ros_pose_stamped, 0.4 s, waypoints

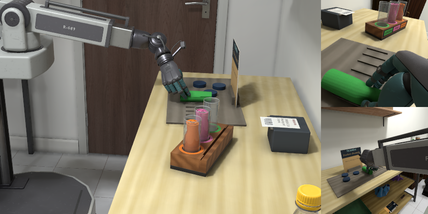R 694 -117 45, 51 -1 -86, -1 -100 0, 24, tips 15 20 123, 24 56 121, 6 62 123, -8 32 78, -18 32 70. Base. Camera 605 -1795 668, 0 93 -38, 100 1 2
pose: {position: {x: 0.6936, y: -0.1165, z: 0.0447}, orientation: {x: 0.964, y: -0.006, z: 0.267, w: 0.002}}
gripper: {position: 0.0237}
thumb: {thumb_x: 0.0147, thumb_y: 0.0202, thumb_z: 0.1226}
index: {index_x: 0.0245, index_y: 0.0560, index_z: 0.1213}
middle: {middle_x: 0.0064, middle_y: 0.0619, middle_z: 0.1233}
ring: {ring_x: -0.0084, ring_y: 0.0316, ring_z: 0.0781}
little: {little_x: -0.0183, little_y: 0.0324, little_z: 0.0701}
base: {forward: 0.0000, left: 0.0000, turn_left: 0.000}

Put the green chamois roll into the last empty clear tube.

pose: {position: {x: 0.6938, y: -0.1172, z: 0.0720}, orientation: {x: 0.965, y: -0.001, z: 0.262, w: 0.004}}
gripper: {position: 0.0100}
thumb: {thumb_x: 0.0151, thumb_y: 0.0244, thumb_z: 0.1219}
index: {index_x: 0.0240, index_y: 0.0563, index_z: 0.1212}
middle: {middle_x: 0.0064, middle_y: 0.0609, middle_z: 0.1232}
ring: {ring_x: -0.0084, ring_y: 0.0316, ring_z: 0.0778}
little: {little_x: -0.0181, little_y: 0.0323, little_z: 0.0697}
base: {forward: -0.0001, left: 0.0000, turn_left: 0.001}
